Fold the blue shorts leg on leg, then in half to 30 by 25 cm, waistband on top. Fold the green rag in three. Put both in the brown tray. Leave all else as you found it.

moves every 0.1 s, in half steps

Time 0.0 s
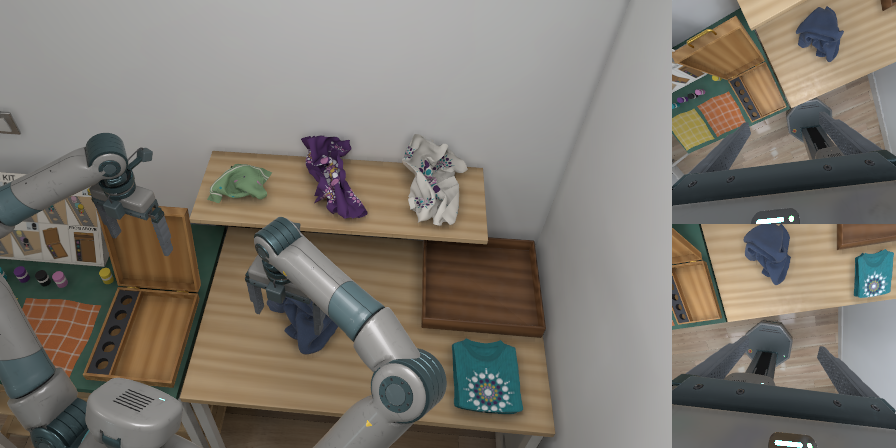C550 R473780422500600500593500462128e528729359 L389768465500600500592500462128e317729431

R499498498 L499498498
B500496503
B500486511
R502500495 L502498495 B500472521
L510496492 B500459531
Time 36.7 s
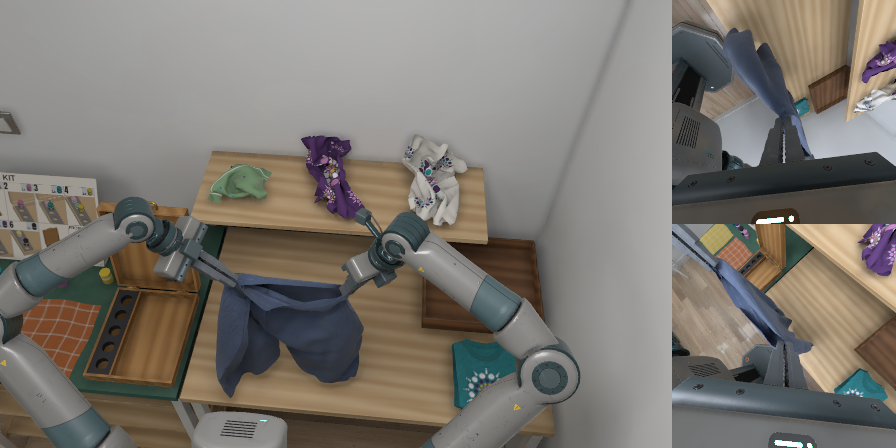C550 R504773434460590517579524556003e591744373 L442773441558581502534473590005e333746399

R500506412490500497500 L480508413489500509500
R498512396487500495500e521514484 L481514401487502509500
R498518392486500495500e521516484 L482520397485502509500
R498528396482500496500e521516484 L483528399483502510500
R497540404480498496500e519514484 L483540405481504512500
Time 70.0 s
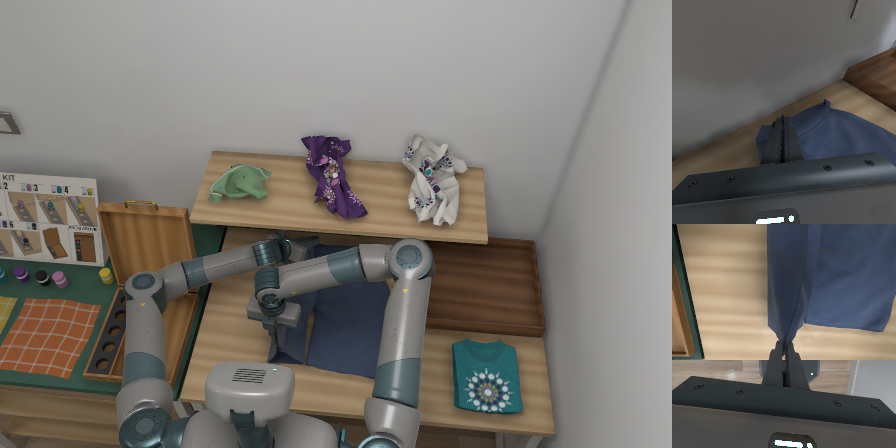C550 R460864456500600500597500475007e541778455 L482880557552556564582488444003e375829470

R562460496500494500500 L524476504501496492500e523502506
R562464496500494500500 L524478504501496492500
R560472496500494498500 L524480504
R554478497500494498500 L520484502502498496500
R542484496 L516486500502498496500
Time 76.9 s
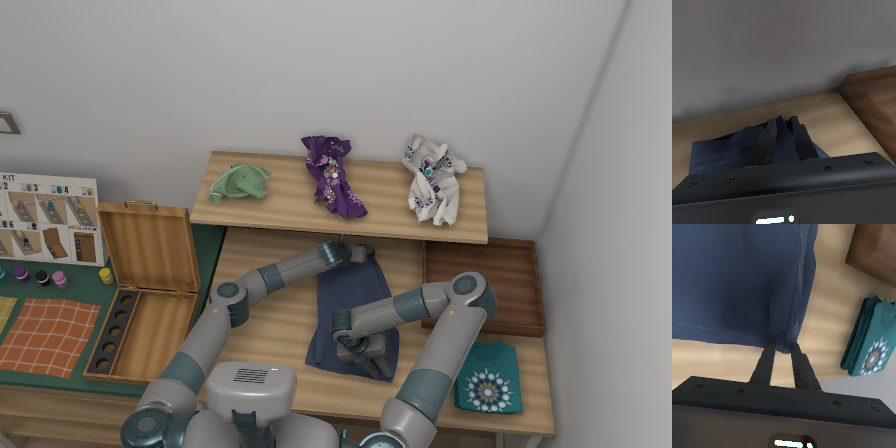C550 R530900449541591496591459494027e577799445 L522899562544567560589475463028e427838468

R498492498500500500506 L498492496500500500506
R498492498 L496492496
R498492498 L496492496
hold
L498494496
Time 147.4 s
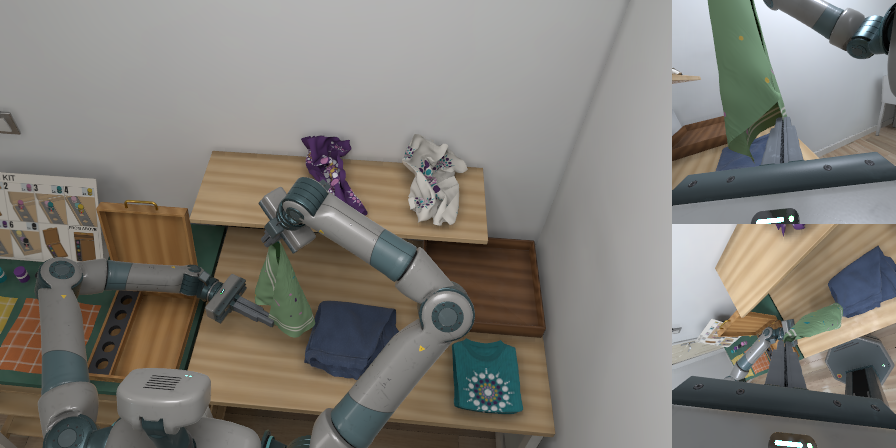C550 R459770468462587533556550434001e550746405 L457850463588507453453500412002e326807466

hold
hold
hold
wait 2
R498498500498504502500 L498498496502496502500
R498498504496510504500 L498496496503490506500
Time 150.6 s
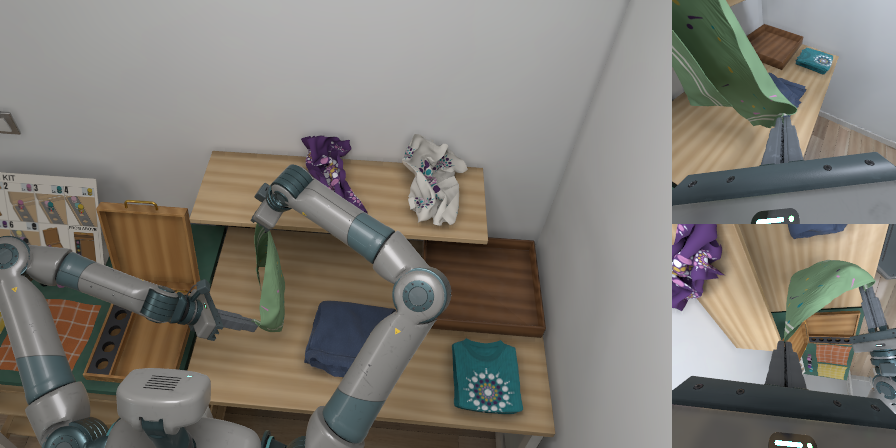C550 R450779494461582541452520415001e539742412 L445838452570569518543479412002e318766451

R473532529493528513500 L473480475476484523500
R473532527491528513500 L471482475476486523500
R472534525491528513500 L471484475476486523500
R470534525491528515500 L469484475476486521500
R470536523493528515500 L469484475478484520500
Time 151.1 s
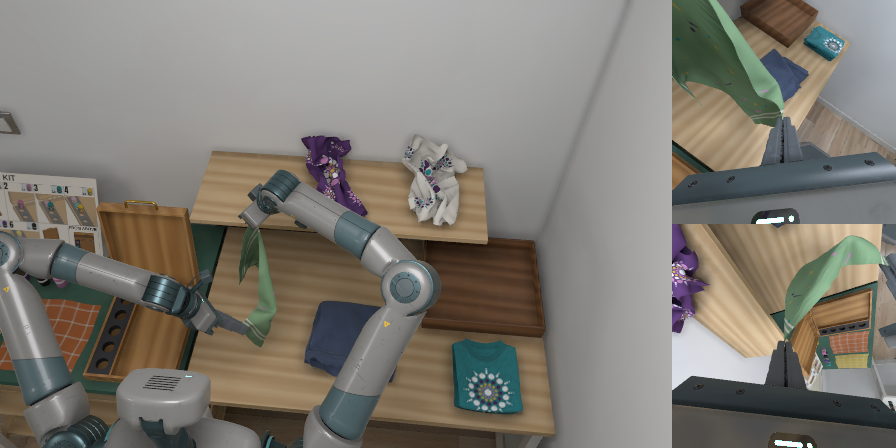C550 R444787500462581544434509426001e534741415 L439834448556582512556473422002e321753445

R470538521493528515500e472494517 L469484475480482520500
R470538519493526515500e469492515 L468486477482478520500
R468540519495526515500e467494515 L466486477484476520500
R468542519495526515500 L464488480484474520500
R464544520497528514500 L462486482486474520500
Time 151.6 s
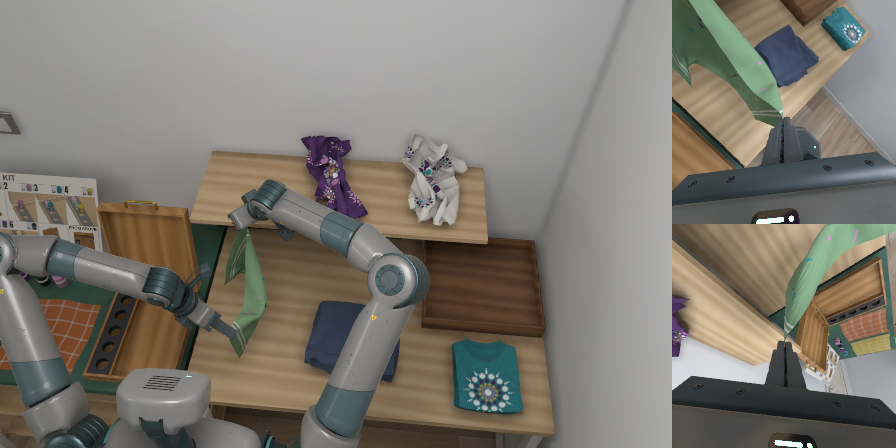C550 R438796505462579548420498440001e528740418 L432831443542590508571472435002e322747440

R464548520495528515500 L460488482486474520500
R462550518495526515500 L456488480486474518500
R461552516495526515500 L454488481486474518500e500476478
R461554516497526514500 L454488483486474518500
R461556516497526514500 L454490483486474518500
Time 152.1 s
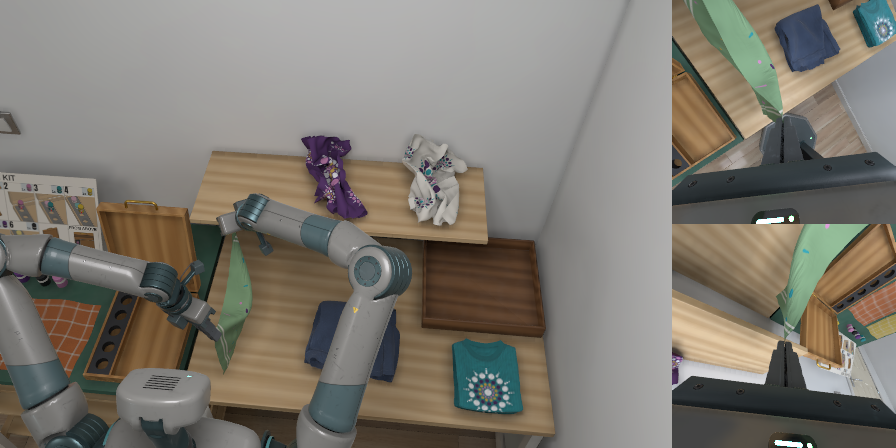C550 R430807510464577552411487457001e519738422 L423829440529596505585477453002e322741435

R461556514497524514500 L456490482488476517500
R461556514497524514500 L456490484488476517500
R461556514497524514500e438502522 L454490485488478517500
R463554512497522512500e447512530 L454492485488478517500
R467550509497520512500e461526536 L458494486489480515500
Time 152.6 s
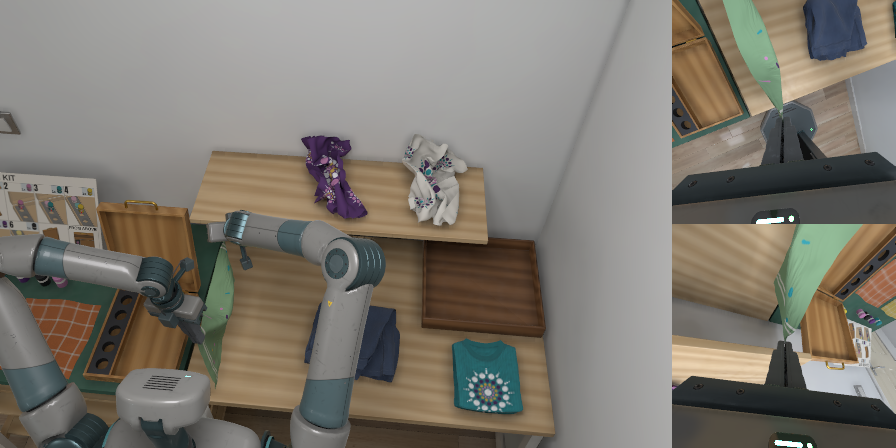C550 R421819513466575557406477474001e506737426 L413827437516599500594484471002e321739431

R471544507497518510500e474532537 L467494487491482513500
R478534504497514508500e479528530 L475494490493486509500
R484522502499510506500e482518522 L483496492495490507500
R492512501 L489496495
L495498494498498504500
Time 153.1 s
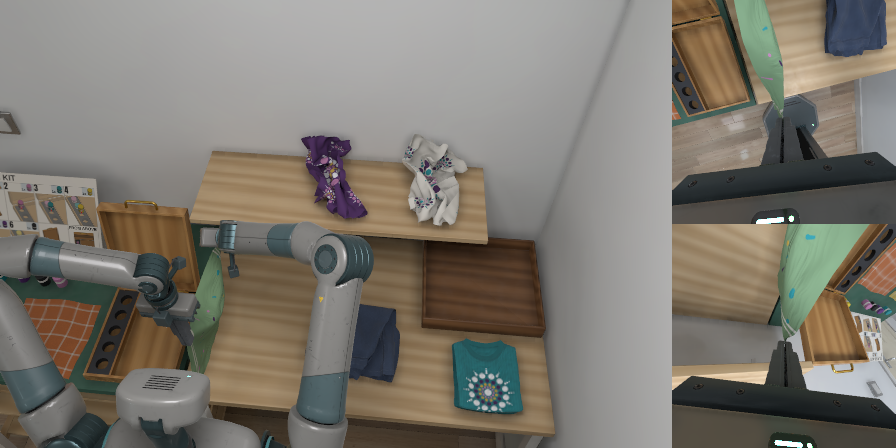C550 R416826515467574559406472483001e502740431 L408827435510599496598489481002e319738429

hold
hold
L502498498500500500500
L502498498
hold
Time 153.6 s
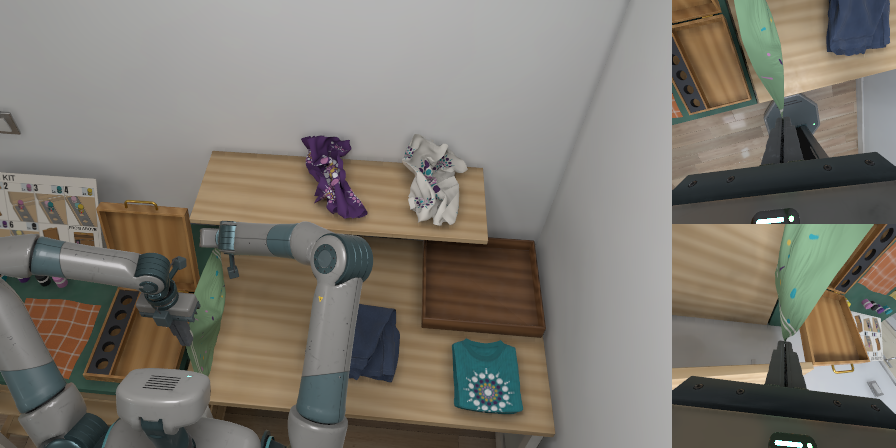C550 R416827515467574559406472483001e502741431 L407827435509599495598490481002e320737430

hold
hold
hold
hold
hold
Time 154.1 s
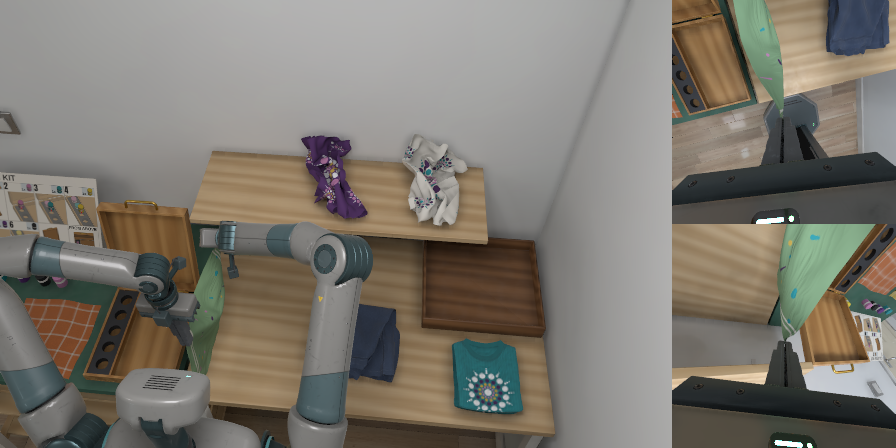C550 R416827515467574559406472483001e502741431 L407827435509599495598490481002e320737430

hold
hold
hold
hold
hold
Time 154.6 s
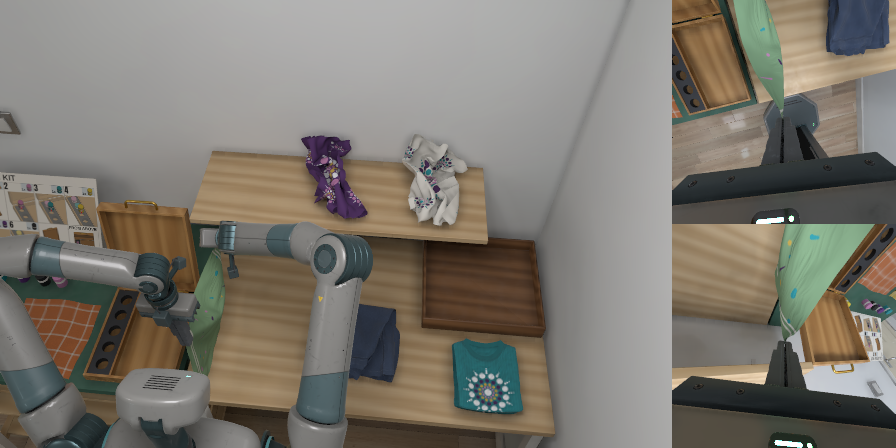C550 R416827515467574559406472483001e502741431 L407827435509599495598490481002e320737430

hold
hold
hold
hold
hold
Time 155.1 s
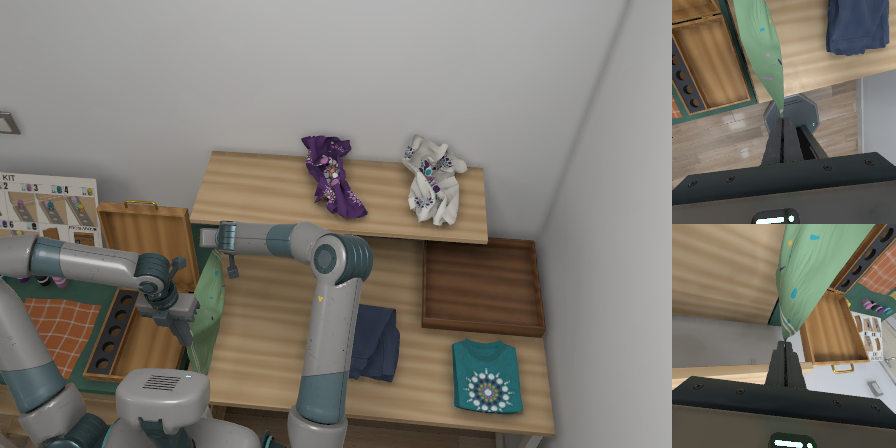C550 R416827515467574559406472483001e502741431 L407827435509599495598490481002e320737430

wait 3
R492504501 L492506501
R481510506 L480514504500498502500
R465522514500498500500 L467526509502496502500
R458534520498496500500 L459536514502496504500e476518502
R466544522498492502500 L465548516503494506500e489514507
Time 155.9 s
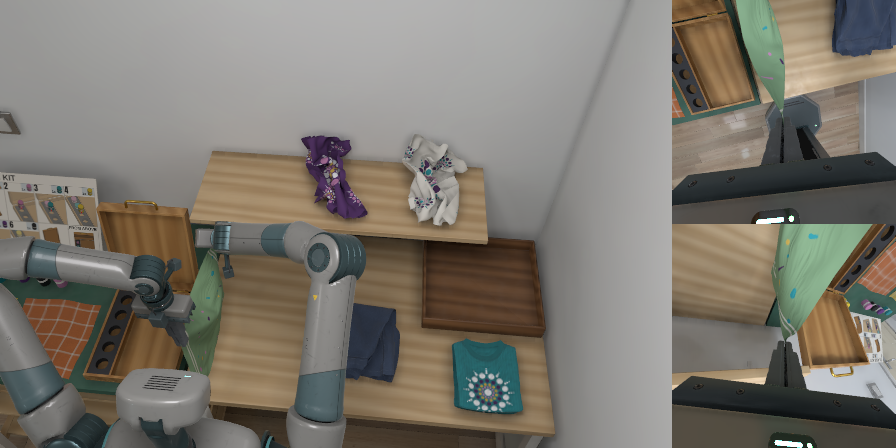C550 R412830517467574558406472483001e498743434 L403830437509600496598491482002e316740430

R482550520500490502500 L481554514503494508500
R513548513502490500500e523548532 L511552507503492510500
R539544504502490500500e551550525 L538544500505494510500
R556536496502490500500e566544517 L556536496505494508500
R564534494502490500500e569538509 L562532494505494506500
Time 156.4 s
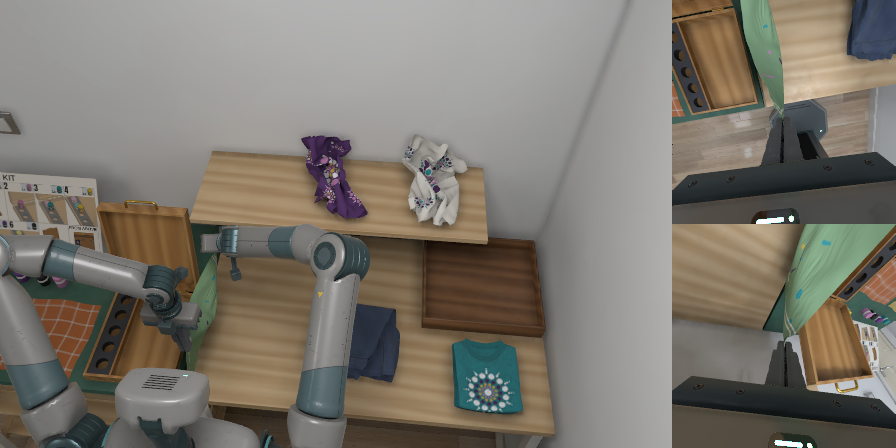C550 R414840520463574556407472476001e503753440 L405841439503600499599497487002e326738434

R562532494502490498500e571542507 L562532496502494504500
R560536494502490496500e573552509 L558536496502496504500
R558540494502490496500 L558540496
R558542494504490496500 L558542494
R556544492504488496500e559548502 L556542494
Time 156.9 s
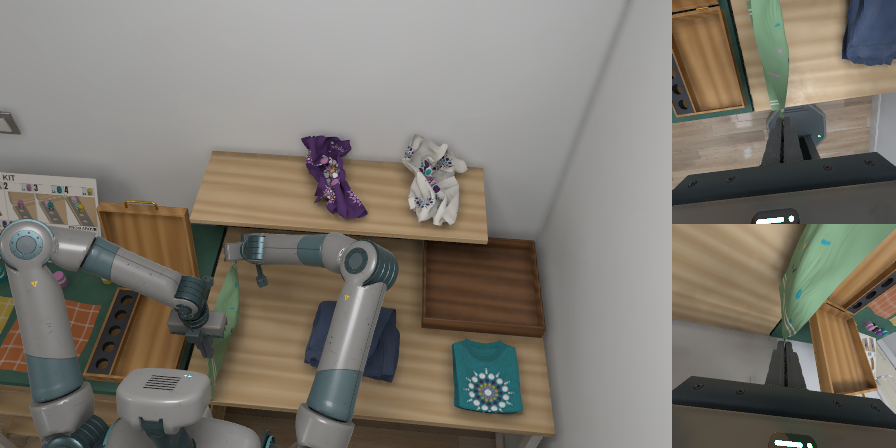C550 R426848520460574554409474468001e517761441 L417849438500600500599500490002e345737441

R554544493504488496500e564556502 L556542494
R554546493504490496500e559556502 L554544493
R554546495504490496500 L554546495
R552546495504490496500 L552548495
R550548493504490496500e546548495 L550548493
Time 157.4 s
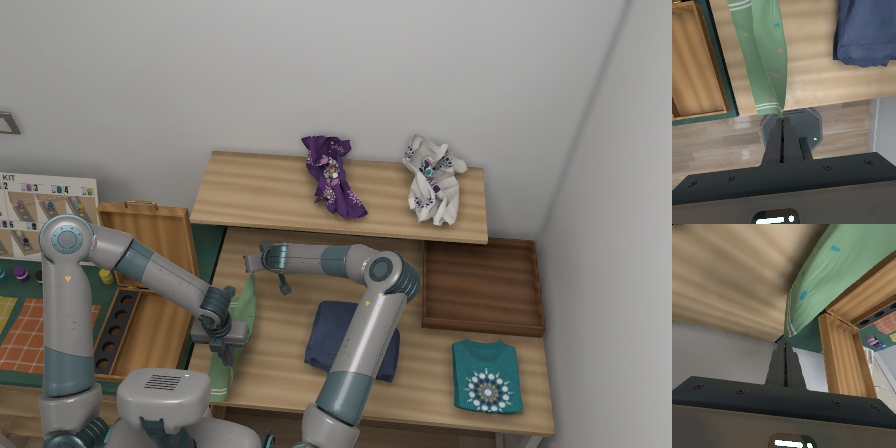C550 R438858519458574553411478461001e530771440 L429859438500600500599500489002e362740446

R547548491504490496500e550558495 L550548493
R547550491505490493500 L548548493500500502500
R548550493505492493500 L548550493e580528514
R546552493505492493500 L546552493500500504500e582530512
R543552492505492493500 L544552494
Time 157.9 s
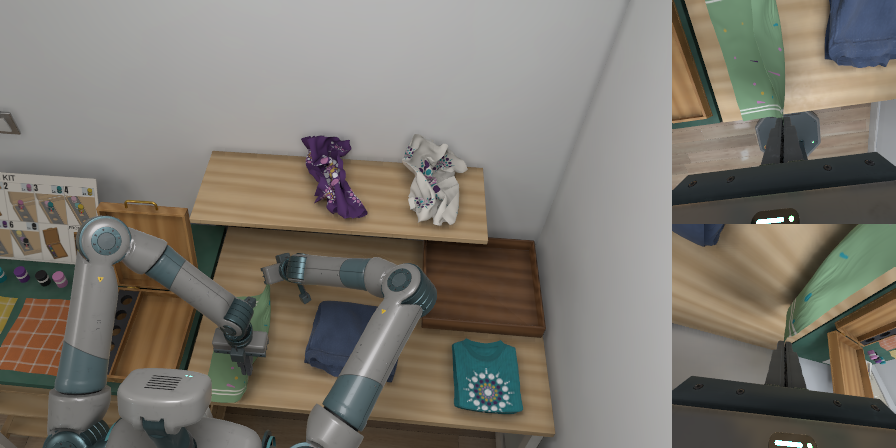C550 R449869518458574552413483454001e539781438 L440870437498600500599502489002e378746449

R541554492505490493500e535550492 L544552494502500502500
R541554492505490493500e535558492 L542554494502500502500
R542554494503492494500e535556490 L542554494502500504500
R544554494505492493500e527546491 L541554492
R542554494505492493500 L541554492500500504500e556560518
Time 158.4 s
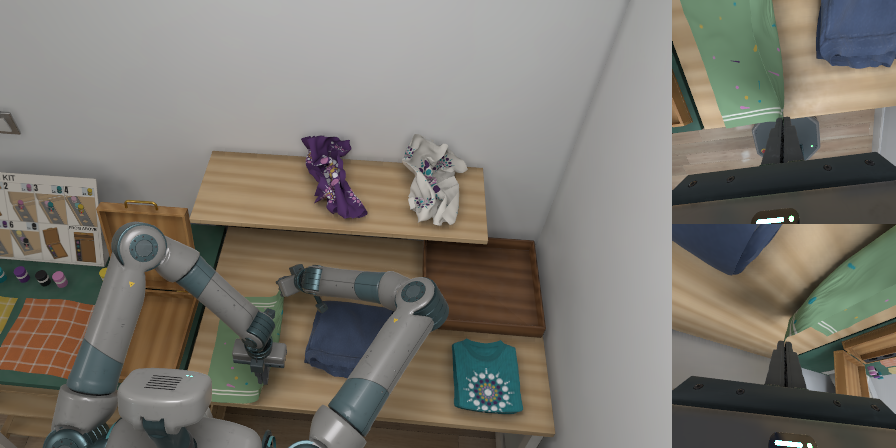C550 R458881517458574552415489448001e547792436 L449882436495600501599505489002e394753450

R539554492506492495500 L539554492500500504500e545576530
R539556492504492496500 L540556494500500504500e538586534
R540556494504494496500 L540556496500500504500e534592535
R538554494503494494500 L540556494502500504500e533594531
R533550493504494496500 L536550494502500504500e527592527
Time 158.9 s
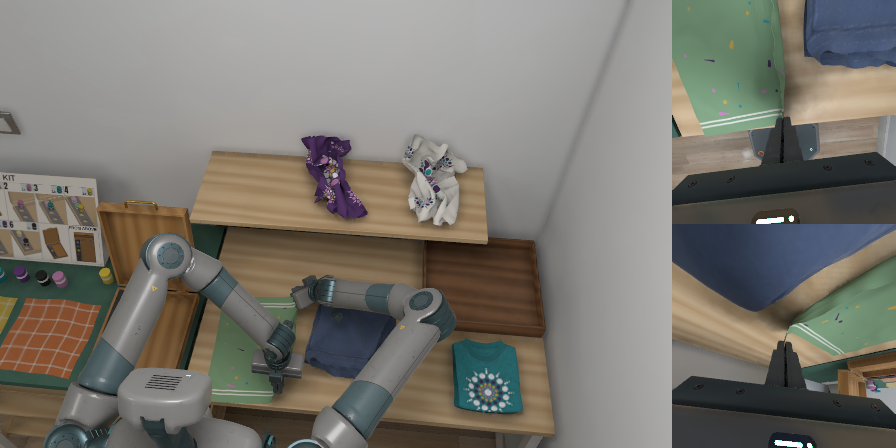C550 R467893516458574552418493443001e551799434 L458894435492600500599508489002e403770456

R530542495504494496500 L530542495502500504500e519586524
R522532496 L522532496e512572519
R514522497502498498500 L514524497e506556516
R508514495502498498500 Le501534510
L502504498
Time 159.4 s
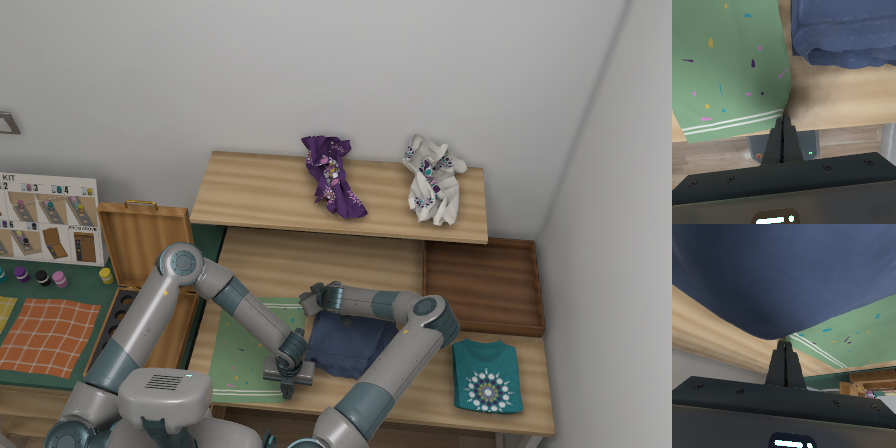C550 R472900515458574552420496441001e554803433 L463901434490599501599510489002e406784460

hold
hold
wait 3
R494496499 L496498498
hold
hold
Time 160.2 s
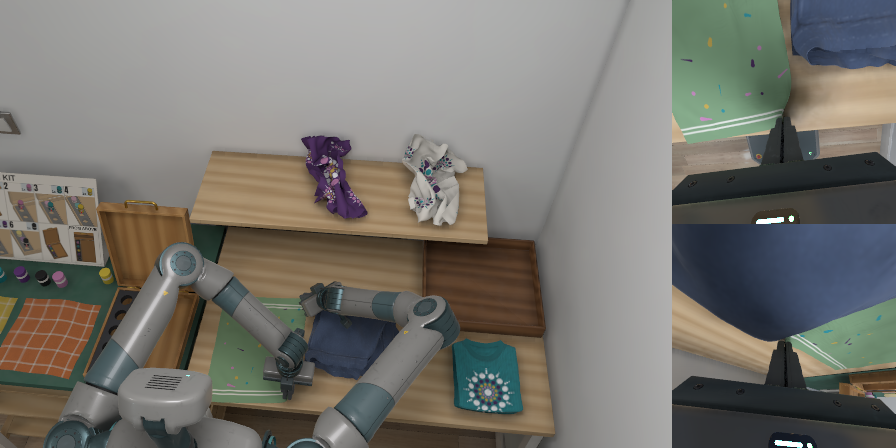C550 R472900515458574552420496440001e554804433 L463901434490600501599510489002e406784460

hold
hold
R498498498 L502504498e500516504
L506506497500500500523e501526506
L508508495e503528506
L510504497500500500537
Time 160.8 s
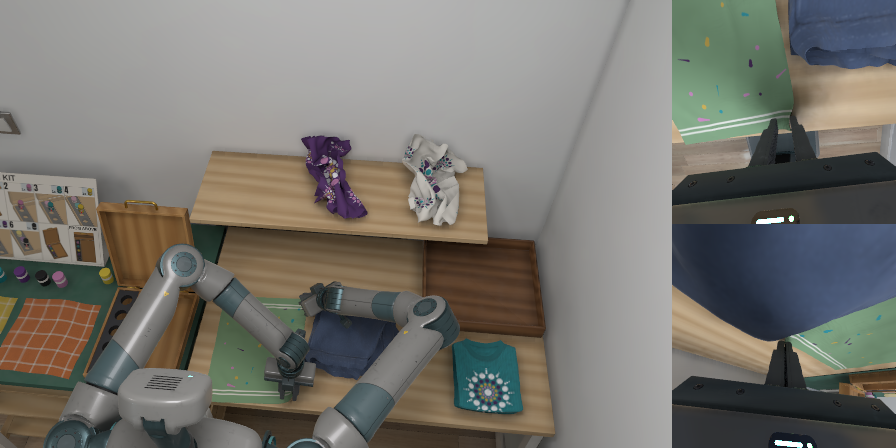C550 R471900515458574552420496440001e554804433 L464902434490599501599510489025e406787461

L510500497
L510494497
L506486497
L502480500
L500482500
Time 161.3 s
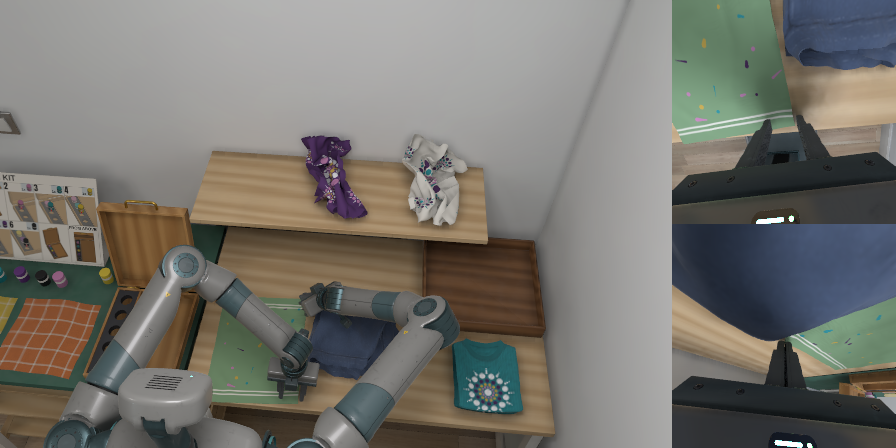C550 R472900515458574552420496440001e554804433 L466901434490599501599510489046e407787461

hold
hold
hold
L496480502
L493460507
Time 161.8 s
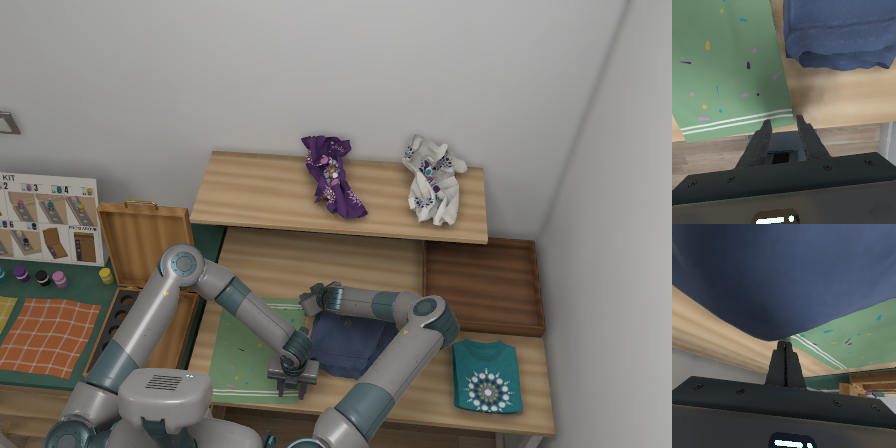C550 R472900515458574552420496440001e554804433 L466898434490599501599510489046e406786461

L482438522506500499500
L467430535510502497500
L447436554518504494500
L430448565519506492500e422436504
L419462571521506492500e416444504
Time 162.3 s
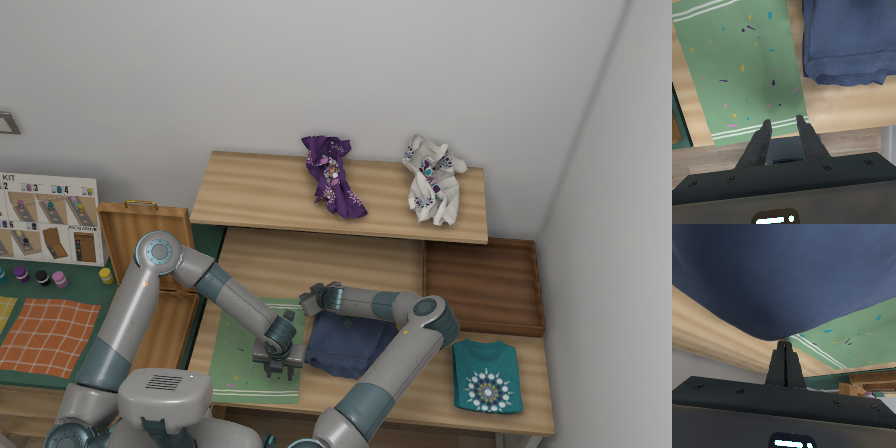C550 R471900515458574552420496440001e554804433 L457886444494599511599508488046e395775461

L417472573521506494500
L417482575521506494500
L420488581523508492497
L422494584523510490500
L426498588525510489500
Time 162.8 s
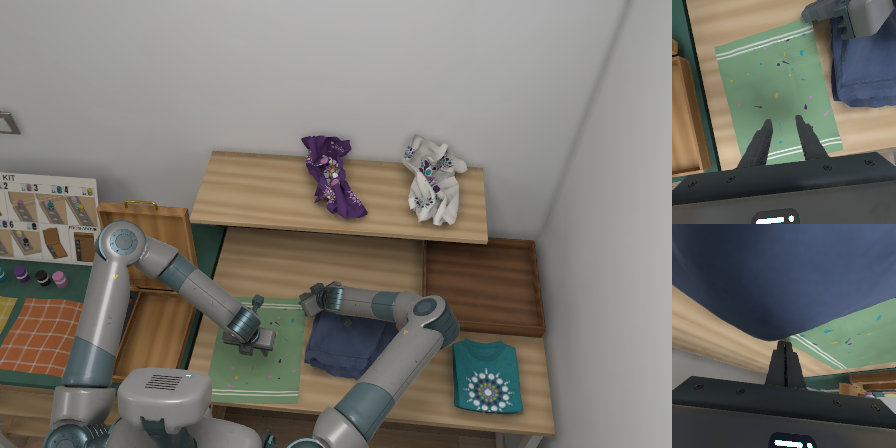C550 R472900515458574552420496440001e554804433 L440883461501596527598504483043e376767463

L431502589523510488500e404504508
L435504591523510488500
L437506593523512488500
L439508595523512488497e379556512
L439510597525512487500e372574511
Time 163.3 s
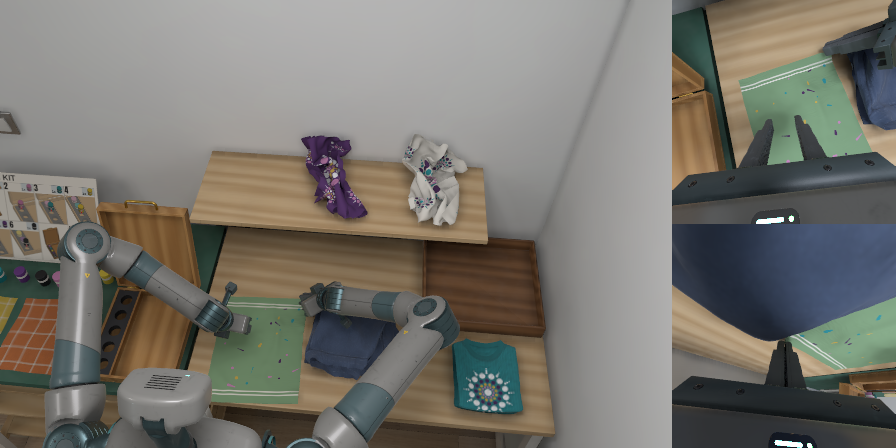C550 R472900515458574552420496440001e554804433 L427884481513590542597498475040e354771464

L441514596525512487500e362594508
L443516596525510487500e379588500
L447520596523510490500e387594495
L451528595521508490500e398596490
L453536593519508492500e416588488
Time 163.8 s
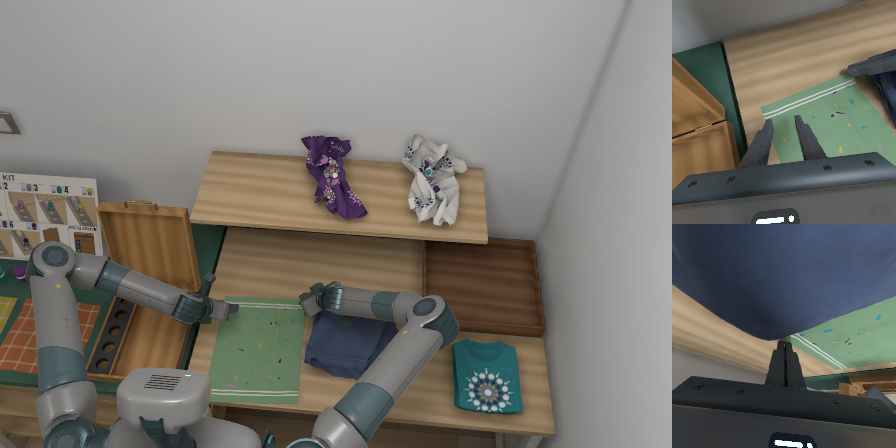C550 R471900515458574552420496440001e554804433 L416889502524581554594495467040e329789464

L458540583517506492500e443574490
L467536572516506494500
L477530553512504495500
L486522536510504497500
L492512519
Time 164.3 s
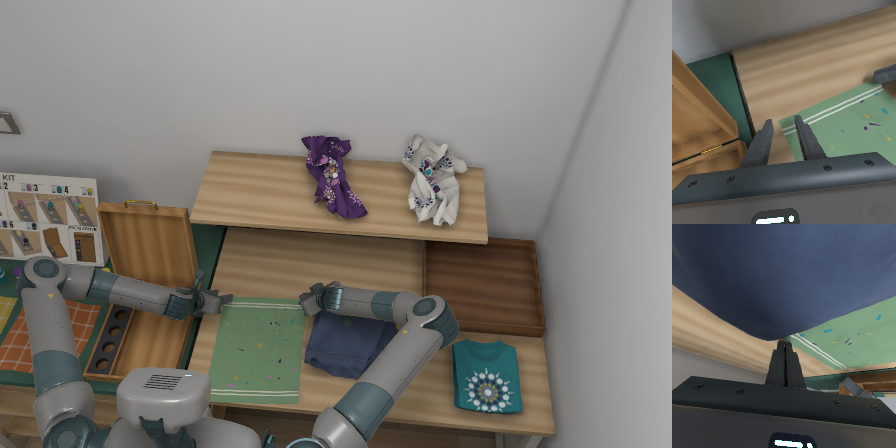C550 R471900515458574552420496440001e554804433 L410896515529575560593495463040e319801462

hold
L498498502
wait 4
L502498498
hold
hold
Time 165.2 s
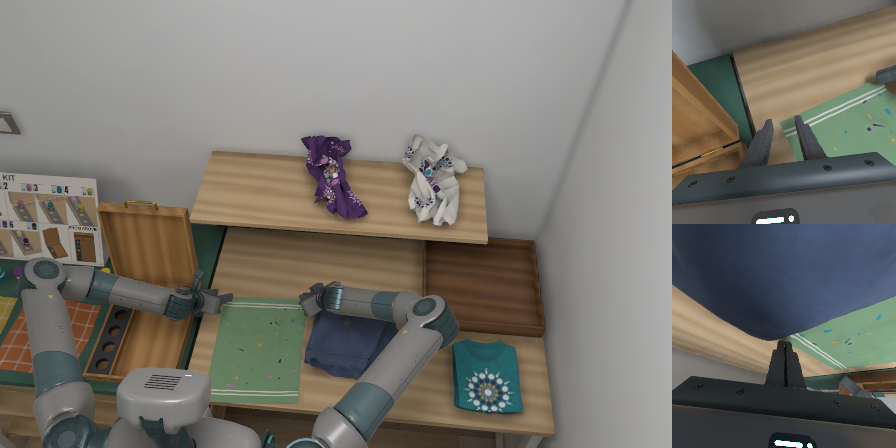C550 R471900515458574552420496440001e554804433 L410897516529574561593495462040e319802462

hold
L500502500
L498508504
L499518508
L497526510
L499530510
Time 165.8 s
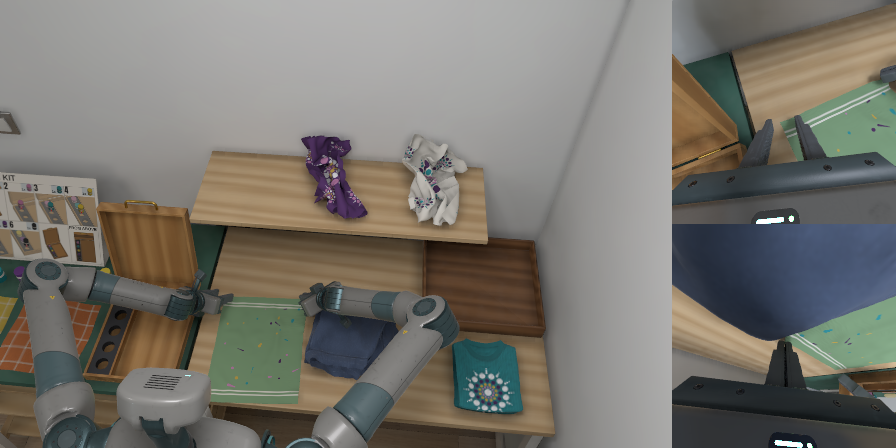C550 R471900515458574552420496440001e554804433 L410899517529574561593495462040e319805463

L499526508e509518505
L501518506
L500514502
L500508500
hold
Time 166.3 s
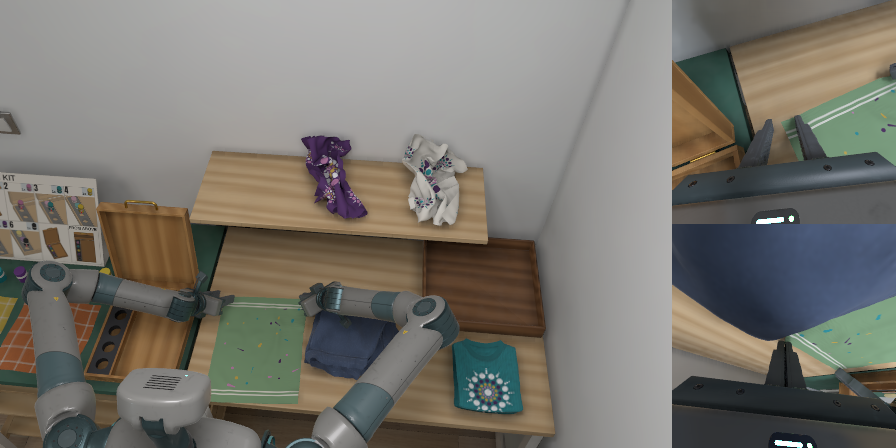C550 R471900515458574552420497440001e554804433 L410903519529574561593495462040e320807463

hold
hold
L500504498498500500494
L502504498498500498488
L506504495
L508504495500500498492
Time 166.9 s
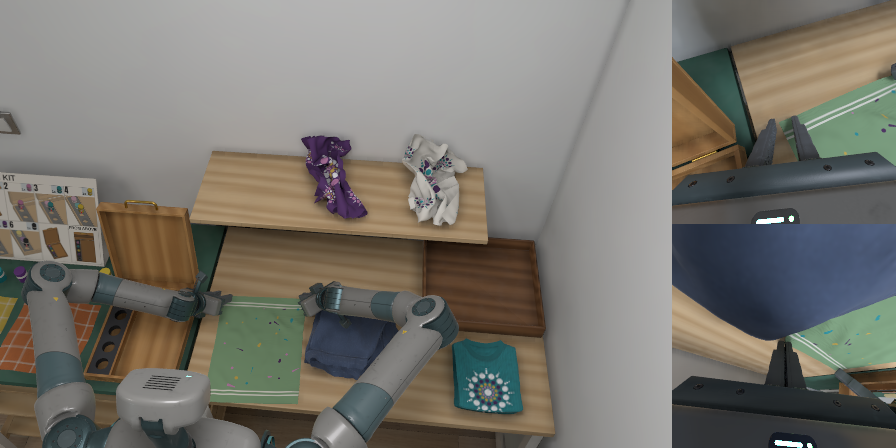C550 R471900515458574552420497440001e553804433 L409903519528574561593495463029e320807463

L510504495
L508502495500500500494
L506502495
L504502496498500500492
L504502496
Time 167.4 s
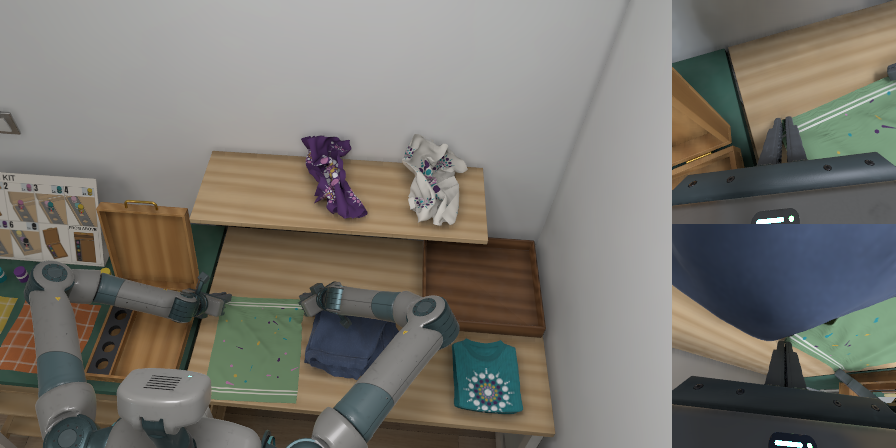C550 R471900515458574552420496440001e554804433 L411903518529574561593495463006e321808464

L502502496500500500497
L504502496
L504502496500500500505
hold
L502502496498500500497
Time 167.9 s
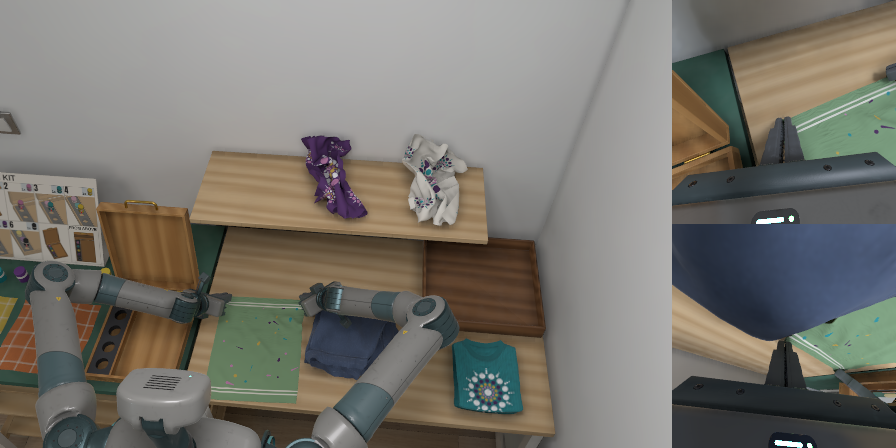C550 R471900515458574552420496440001e554804433 L412903518529574561593495463003e322808464

hold
hold
hold
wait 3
R500494496500496498500 L499496494500506502500
R499490494502492496500e492484505 L501486492501514506500e494490497
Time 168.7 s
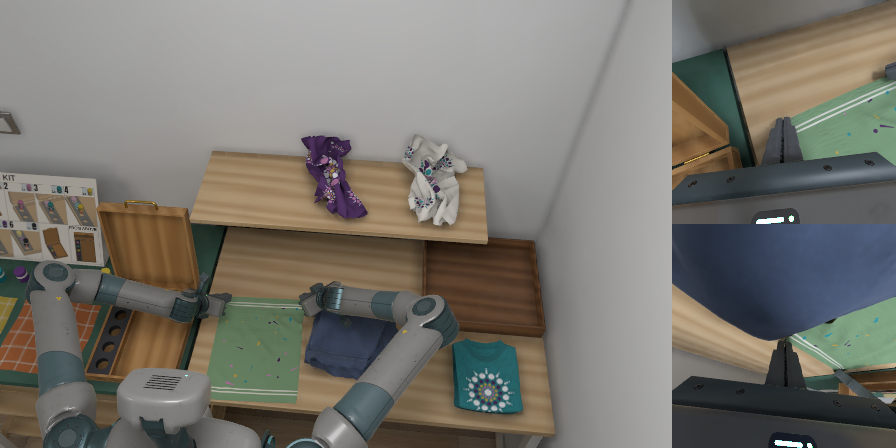C550 R471900515458574552421497439001e553803433 L412903518529574561592495461002e322808464

R499482490501486492500e492476505 L501474490501524510500e485478491
R497480486501482490500e492472503 L499464488501530512500e485464491
R498474484503478490500e490464503 L499460486501534514500e483458490
R498474482503478490500e490464503 L498460484501536514500e483460488
R498474480503476488500e494468501 L500462482502536516500e483466488
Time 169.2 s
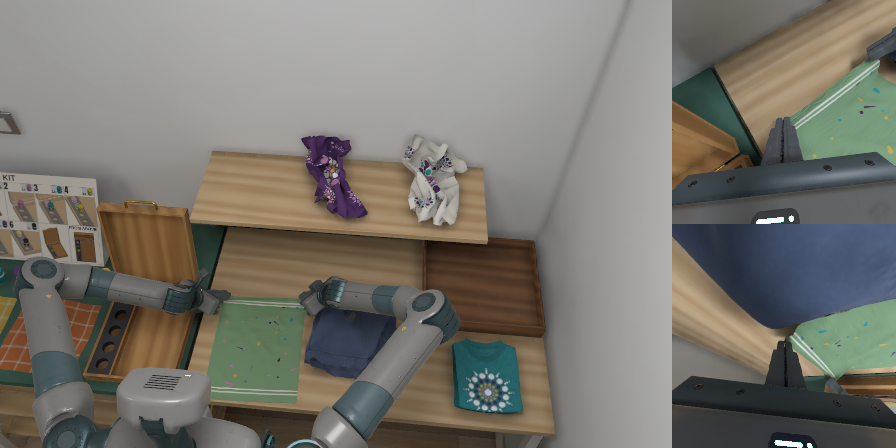C550 R471896513456576547430503429001e553797432 L412896515535577554581504441002e318801462

R498474478503476488500e498476498 L500464480502538516500e485468487
R496474476503476488500e503484494 L500466478502538516500e487468489
R497472474503478488500e511494489 L498468476502536516500e489468489
R497472472503478488500e515504486 L497470474502536516500e491472491
R499472470503478488500e518512484 L497472474502536516500e491472491
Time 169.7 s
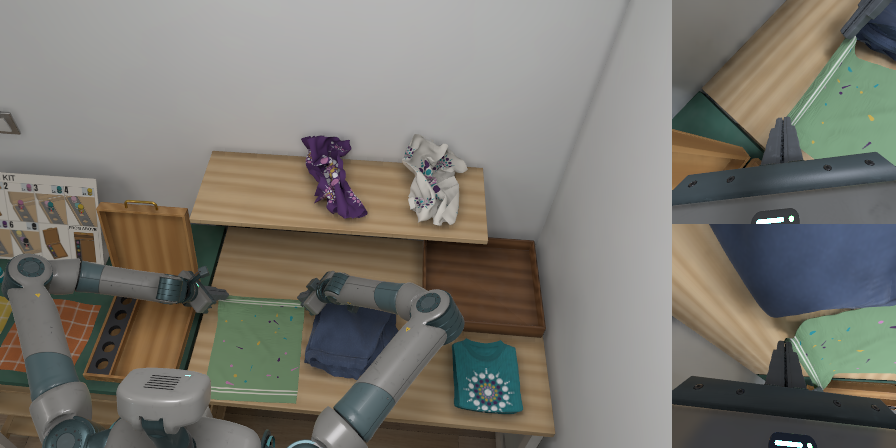C550 R471890508456579541443511418001e555794430 L412890511540580545561513422002e314794459

R499472470503476488500e518514484 L497472472502536516500e491474491
R499472470501476488500e515508486 L495474472500536516500e493478493
R499476468501476488500e509498491 L495476470500538516500e493484493
R499478466503476488500e505490493 L495478468502538516500e493486493
R501480466503476488500e505486491 L495482466503538514500e495482492
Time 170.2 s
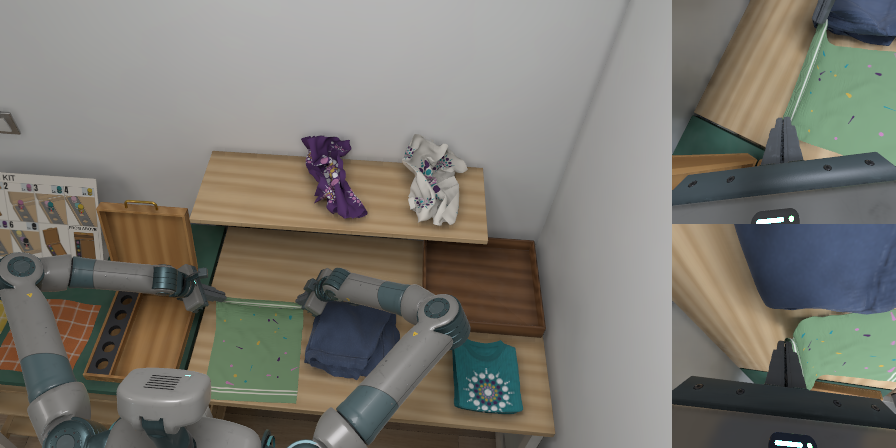C550 R470885502455582535460516410001e558794427 L412884505542584534536519409002e312790457

R503482466505476487500e505488491 L494484464503538514500e497482494
R502482464505476489500e507488489 L494484464503538514500e491486493
R502482462505476489500 L494484462505538514500e489498493
R502486460505476489500 L494486460505538512500
R500488458505476487500 L492488459505538512500
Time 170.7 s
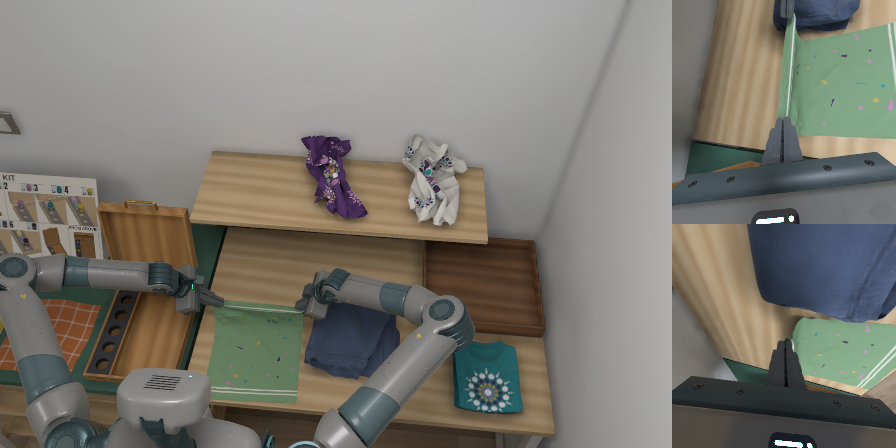C550 R469882494455584530477522405001e560791424 L412881497544586525508524403002e309788455

R502490460505476487500 L492490461505538514500
R502492460505476487500 L492494461505536514500
R504496461507476491500 L492498463507536509500
R502500462509476493500 L492500465507538505500
R502504464509474493500 L492504465508538501500
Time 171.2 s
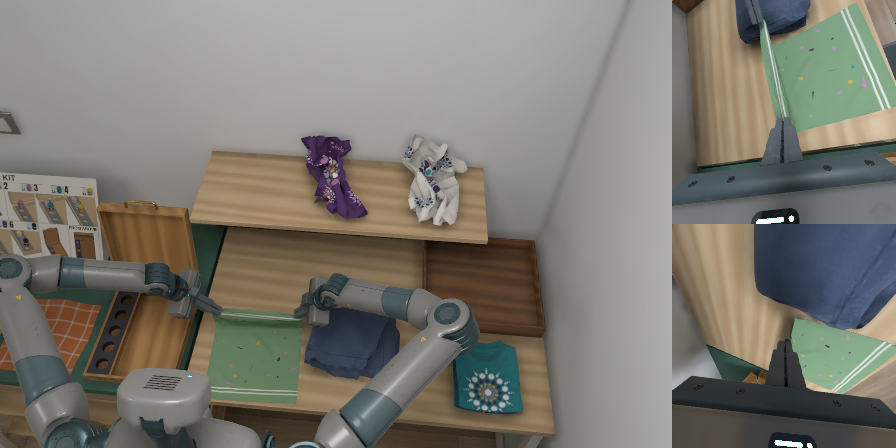C550 R469880487455585527496528404001e562790422 L411880490545588517480528406002e308787453

R500506464509474493500 L493506467510538501500
R503508466509474493500 L493508467510538499500e485514493
R503510466510474495500 L493510467510538499500
R503512466510474495500 L492512465510538501500
R503512466510474495500e509506491 L494514464510538501500
